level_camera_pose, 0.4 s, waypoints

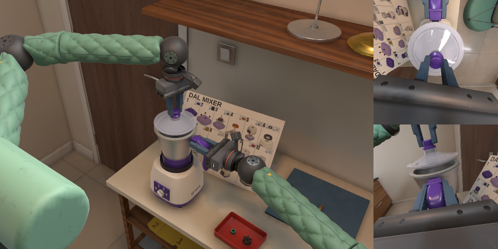R 33 750 881, -79 0 62, 62 0 79, 29. L -39 660 937, 0 100 0, -78 0 -63, 25. Base. Camera 1039, 0 61 79, 100 0 0
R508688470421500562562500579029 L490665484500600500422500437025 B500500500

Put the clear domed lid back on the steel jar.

R508687470421499561561500579000 L490668484500600500422500437000 B499500500
